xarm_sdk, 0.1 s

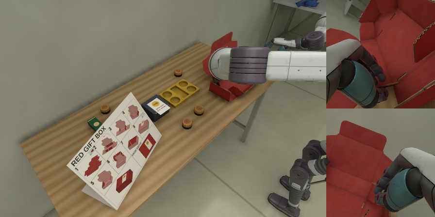R 582 -142 951, 40 26 -88, 91 0 42, 0, tips 21 50 152, 30 65 154, 6 63 154. L 726 143 847, 38 1 -93, -2 100 0, 15, tips 22 -42 152, 30 -76 154, 6 -78 154. Base. Camera 188 1099 1697, 52 -46 -72, -69 -72 -4
right.set_servo_cartesian([582.3, -141.7, 950.8, 154.6, -13.6, 96.1])
right.set_gripper_position(0)
right.move_thumb(20.8, 49.9, 152.3)
right.move_index(30.1, 64.5, 154.5)
right.move_middle(6.3, 63.2, 153.9)
left.set_servo_cartesian([726.3, 142.7, 846.7, -179.9, 22.1, -178.8])
left.set_gripper_position(106)
left.move_thumb(22.0, -41.8, 152.0)
left.move_index(29.7, -76.1, 153.8)
left.move_middle(5.8, -78.0, 154.0)
base.move(0.0, 0.0, 0.0)

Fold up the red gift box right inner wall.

right.set_servo_cartesian([582.5, -141.7, 950.6, 154.6, -13.6, 96.1])
right.move_thumb(21.7, 52.0, 151.6)
right.move_index(30.6, 63.3, 153.7)
right.move_middle(6.1, 62.7, 153.8)
left.set_gripper_position(0)
left.move_thumb(24.1, -67.2, 142.7)
left.move_index(29.7, -59.2, 147.5)
left.move_middle(5.8, -69.1, 150.4)
